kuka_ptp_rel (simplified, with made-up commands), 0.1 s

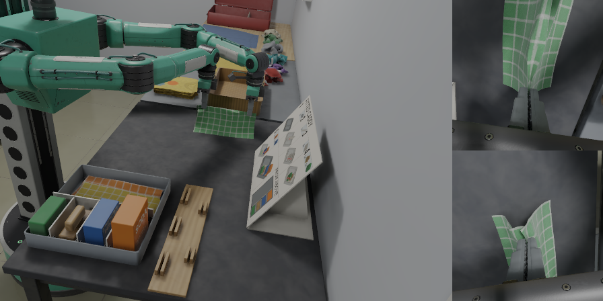R joints 94 -14 -94 62 -85 87 -113, 573 220 897, 1 0 -100, -14 99 0, 2. L joints 91 29 -90 61 90 -90 40, 761 244 898, 1 0 -100, -13 99 0, 2. Torso joints 540. Base. Camera 941 -1049 1523, -17 83 -53, 96 26 11

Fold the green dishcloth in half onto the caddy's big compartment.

R: PTP_REL {A1 0.80, A2 0.13, A3 0.59, A4 0.08, A5 0.48, A6 0.72, A7 -0.02}
R: GRIP(0.0)
L: PTP_REL {A1 0.66, A2 -0.06, A3 0.28, A4 -0.13, A5 0.21, A6 -0.81, A7 -0.06}
L: GRIP(0.0)
